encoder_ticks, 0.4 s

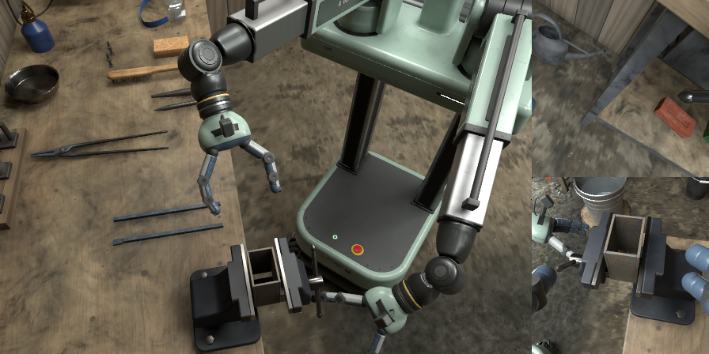R joints 6 97 137 48 -74 22, 703 -65 1145, 43 67 -61, 84 -54 0, 96, tips 0 -57 145, 12 56 147, -12 56 147. L joints 13 69 152 61 -45 29, 731 175 874, 67 -48 -57, -34 -88 33, 126, tips 0 86 140, 12 -74 147, -12 -74 147. Torso joints 715. Camera 1027 217 1777, -48 -35 -80, -57 82 -1
2117,3154,137,2591,1205,2303,96,0,-57,145,12,56,147,-12,56,147,2198,2828,152,2745,1541,2373,126,0,86,140,12,-74,147,-12,-74,147,715

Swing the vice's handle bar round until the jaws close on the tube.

2119,3154,136,2592,1204,2302,96,0,-58,145,12,56,147,-12,56,147,2198,2935,128,2660,1489,2510,124,0,66,149,12,-74,147,-12,-74,147,715
